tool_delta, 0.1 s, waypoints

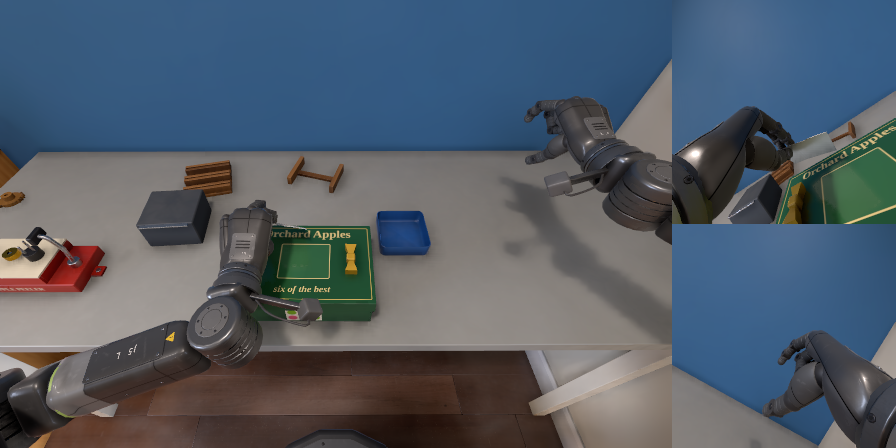R 359 311 505, -8 62 78, -6 -79 62, 46, tips 15 -7 124, 21 68 125, 5 41 64, -10 38 59, -22 37 54. L -123 418 372, -3 63 78, -3 78 -63, 0, tips 15 -41 124, 24 -52 125, 6 -54 125, -10 -43 56, -22 -42 51. Base. Head 0 46. Camera 572, 0 75 66, 100 0 0

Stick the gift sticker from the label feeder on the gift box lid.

R500500500500500500501t500500500i500499500m500500500r500500500l500500500 L535531467507504499500t500491497i498504499m499505497r501501500l501501501 B500499500 E495501
